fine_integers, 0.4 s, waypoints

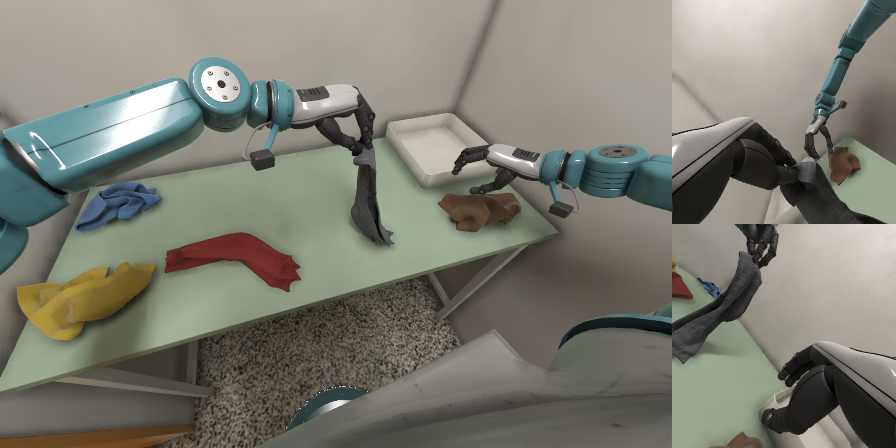R 439 -471 926, 43 20 -88, 80 37 48, 45, tips 15 17 124, 21 77 125, 4 77 125. L 480 -207 1063, -2 -57 -82, 4 82 -57, 0, tips 14 -39 125, 22 -53 126, 4 -52 125. Base. Head -22 52. Camera 157 -28 1306, 57 -23 -79, -38 -93 0
43884,-47071,92592,15095,23711,6063,4540,1513,1679,12421,2108,7697,12501,403,7741,12542,47987,-20750,106303,-649,-29892,9456,0,1415,-3922,12525,2165,-5258,12626,446,-5159,12501,0,0,0,-3847,9085

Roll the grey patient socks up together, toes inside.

42241,-46970,92607,15132,23193,6490,4522,1525,1652,12422,2104,7703,12498,408,7748,12538,45945,-23645,111213,-757,-29187,11091,0,1803,-6930,11177,1915,-3209,11649,491,-4365,12096,14,-7,-1,-3817,9085
